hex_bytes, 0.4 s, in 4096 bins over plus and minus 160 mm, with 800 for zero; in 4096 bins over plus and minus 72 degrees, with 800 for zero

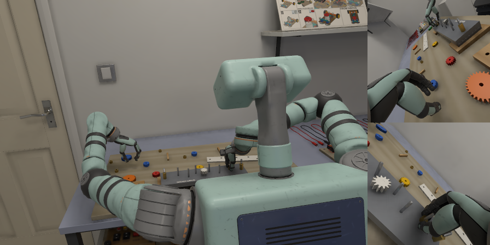R 146 492 804, -4 100 6, -13 -7 99, 11, tips 13 28 104, 20 52 106, 6 52 105. L -246 494 906, 3 100 0, -94 3 -34, 23, tips 13 -22 104, 20 -58 105, 5 -57 105. Base. Camera 1382, -2 36 93, 100 6 0

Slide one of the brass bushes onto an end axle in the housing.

70F8415DC8197FD800AF17FD7DD7FE80182C7F78008298007A7B0F89A7D87F96F5B4B800800800800800800800800800800800800
